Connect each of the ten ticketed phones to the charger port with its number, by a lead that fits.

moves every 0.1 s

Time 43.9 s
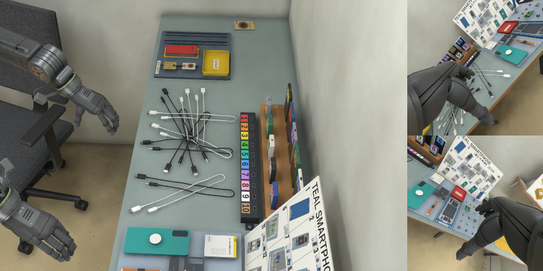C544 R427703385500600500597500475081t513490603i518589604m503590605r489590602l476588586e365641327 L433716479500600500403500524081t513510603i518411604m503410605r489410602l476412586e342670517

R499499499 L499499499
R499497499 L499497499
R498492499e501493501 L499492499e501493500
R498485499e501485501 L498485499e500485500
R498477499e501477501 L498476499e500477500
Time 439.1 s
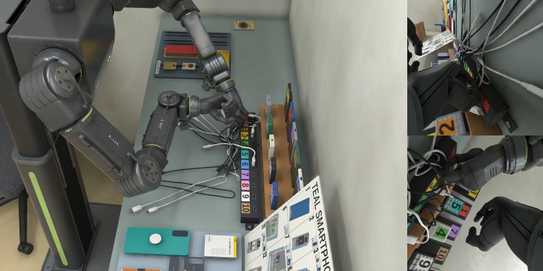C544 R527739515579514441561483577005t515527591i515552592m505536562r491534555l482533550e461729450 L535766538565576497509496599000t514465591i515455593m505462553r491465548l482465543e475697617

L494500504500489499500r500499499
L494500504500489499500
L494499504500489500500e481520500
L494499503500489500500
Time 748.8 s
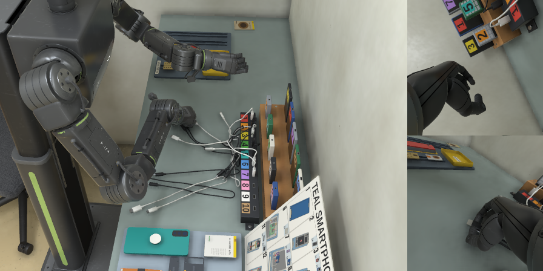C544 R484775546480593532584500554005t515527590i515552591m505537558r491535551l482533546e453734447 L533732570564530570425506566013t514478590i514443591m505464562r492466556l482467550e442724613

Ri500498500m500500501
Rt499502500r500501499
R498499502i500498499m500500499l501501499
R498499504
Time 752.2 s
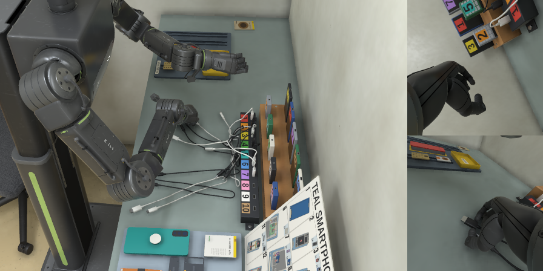C544 R485775547476593529577500563010t515523590i515555591m505537558r491535551l482534546e457732447 L533732570564530570425506566013t514478590i514443591m505464562r492466556l482467550e442724613

hold
Rt498498501
hold
hold
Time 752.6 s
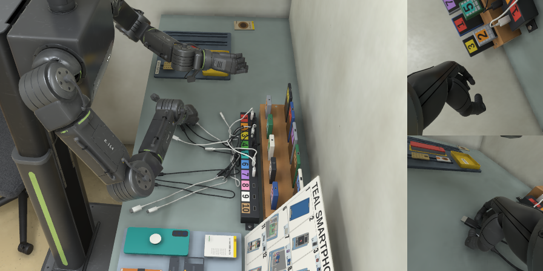C544 R485775548476593529577500563010t514523590i515555591m505537558r491535551l482534546e457732447 L533732570564530570425506566013t514478590i514443591m505464562r492466556l482467550e442724613

hold
hold
Ri500501500
hold
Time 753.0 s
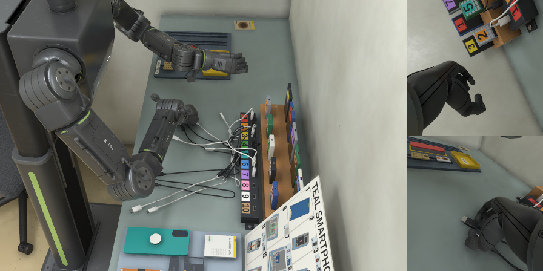C544 R485775548476593529577500563011t514523590i515555591m505537558r491535551l482534546e457732447 L533732570564530570425506566013t514478590i514443591m505464562r492466556l482467550e442724613

Rt500503500i500496500m500500505r500499505l500499504
R499501499
Rt500504500
Ri500495500r500500501
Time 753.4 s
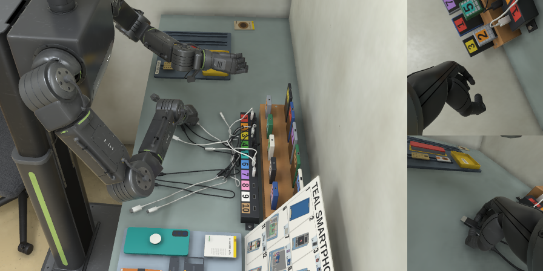C544 R485775547476593529577500563007t515525590i515552591m505536562r492534556l482533550e457732447 L533732570564530570425506566013t514478590i514443591m505464562r492466556l482467550e442724613

Rt500503500
Rt500499500i499500500
Rt500501499i500498499m500500499r500500499l500500499
Rt500504498i501497498m500500497r500500497l500500498
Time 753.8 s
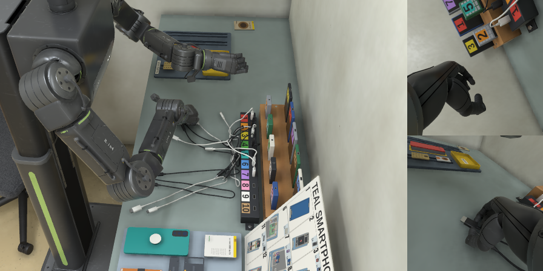C544 R485775547476593529577500563006t515525590i515550591m505536562r492534555l482533550e457732447 L533732570564530570425506566013t514478590i514443591m505464562r492466556l482467550e442724613

Rl501500498
Rt500505499i501495499m500500497l501501498
Rm500500497r500500498l501501498
Rr500500498
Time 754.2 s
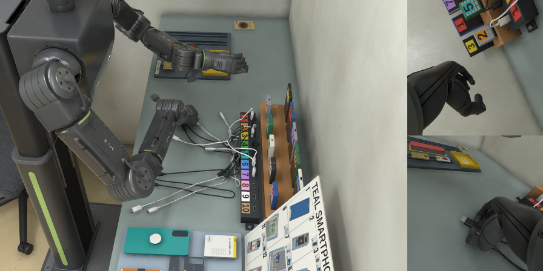C544 R485775547476593529577500563004t515526589i516550591m505536559r492534553l482533548e457732447 L533732570564530570425506566013t514478590i514443591m505464562r492466556l482467550e442724613

Ri500495498m500500497r500500498l500500498
hold
Rm500500497r500500498l500500498
hold
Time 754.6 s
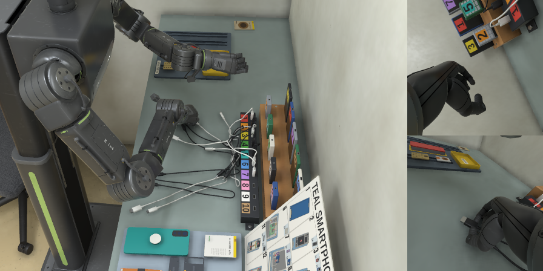C544 R485775547476593529577500563004t515526590i515549591m505537555r492534550l482534545e457732447 L533732570564530570425506566013t514478590i514443591m505464562r492466556l482467550e442724613

Rt500505498i501495498r500500498l500500498
R499498499t500507498i501493497m500501499r500501498l500501499
R499494499500499500500m500501499l500501499e505496498
R500488498500499499500t501508497e508494497
R501483497500498499500t501505498i501495498r500501499l500501499
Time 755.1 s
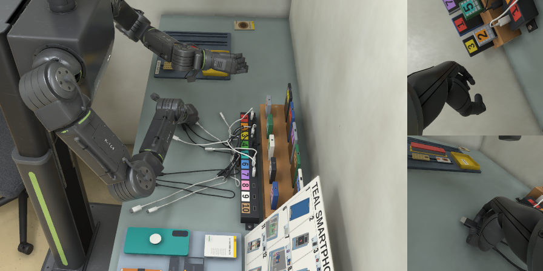C544 R485773547476593529577500564004t514527590i515549592m505537553r492535548l482535543e458731446 L533732570564530570425506566013t514478590i514443591m505464562r492466556l482467550e442724613

R502476492498497498500t501503499i501496498
R503471485497496497500m500500501r500501500l500500501
R506468471495494495500r500500501
R508468457493493493500t500504498m500500502
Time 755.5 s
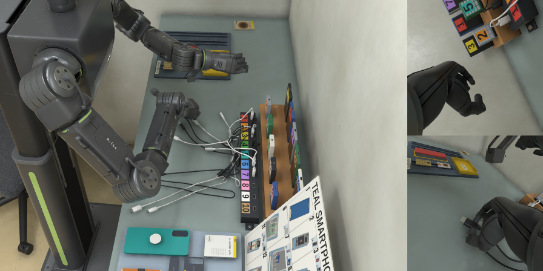C544 R486765543478594525574500567005t515526590i515549592m505537554r492536548l482535544e462727442 L533732570564530570425506566013t514478590i514443591m505464562r492466556l482467550e442724613

R510469446491491490500t500505498m500500501
R510470441489491489500i501495497m500500499
R511472439488491488500t501506498i501494497r499501499l500500499
R511475438487491487500t501507497i501493496
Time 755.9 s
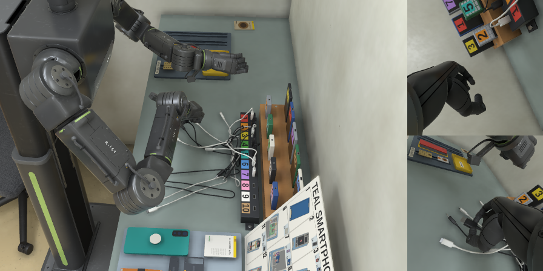C544 R490756525488598513568499574005t514527590i516549592m505538554r492535548l482535544e465719428 L533732570564530570425506566013t514478590i514443591m505464562r492466556l482467550e442724613

R513480440486492485500t501508496i501492496e500466456
R513486442485494483500r500500499
R513491446484495482500
R513495450484497481500t501508497
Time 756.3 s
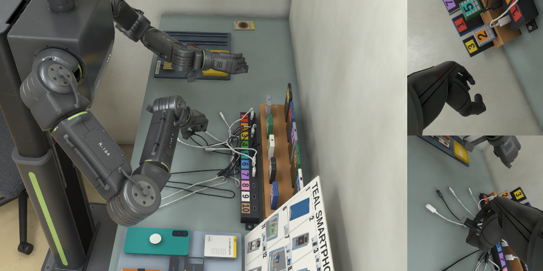C544 R495750505506600497562499579004t514527590i515549592m505537553r491536547l481535543e464709414 L533732570564530570425506566013t514478590i514443591m505464562r492466556l482467550e442724613

R513498453484497481500
R513500455485497480500 L499499499
R514501456485497480500t501505498i501495497m500500499 L498496490500501500500
R514501458486496480500t501503498i501497498 L497493478500502499500
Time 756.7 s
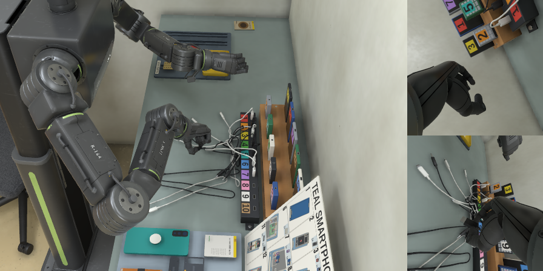C544 R501750490528594481558499581004t514527590i515549592m505537553r491536547l481535543e458704406 L533732570564530570425506566013t514478590i514443591m505464562r492466556l482467550e442724613

R516502462487494480500m500500501r500500501l501500501 L495489464500504497500e503522471
R519502467488492480500m500500502 L494488453500505496500e498530457
R521504473489491480500t500504499r500499502 L493488445501506495500e494533448
R523504477491489480500 L492491442501506495500
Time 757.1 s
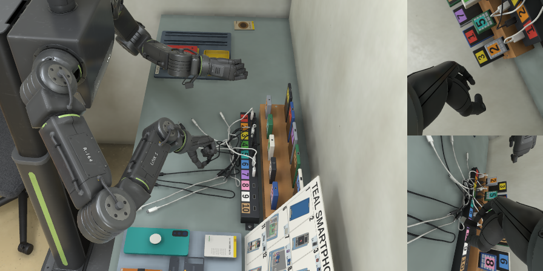C544 R508750478550582472552498586005t515526590i516549592m505537554r491536548l482535544e452701400 L531728556569528567429508570013t514478590i514443591m505464562r492466556l482467550e442732601

R524505481492488480500i500496498m500500501l500499501 L492495440501507494500
R525505484492487481500t501505498i500495498 L492499440500507494500
R526505485492487481500m500500499r500501499l500500499 L493504440500507494500
R527505486492486481500t501506497i501494497 L493508440500507495500
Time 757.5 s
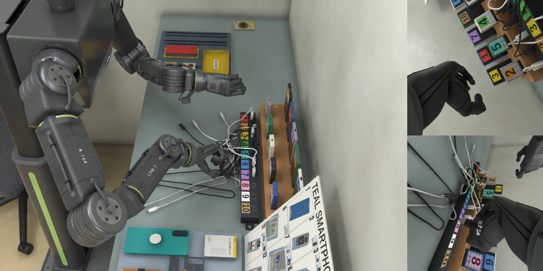C544 R517751472570566474538496592005t514527590i515549592m505537555r491535549l482534544e449701397 L530727536575523562434512575013t514478590i514443591m505464562r492466556l482467550e443739586

R527505486492486481500t501507497i501493496m500500498r500501498e495501498 L493512441500507495500
R527505486492486481500t502508497i502492496e495504499 L492516442500507495500e506506466
R526505489493487482500e496508502 L493520445500507495500e510503472
R526506492494488484500t501505498i501494497 L493523448501507495500e510501473
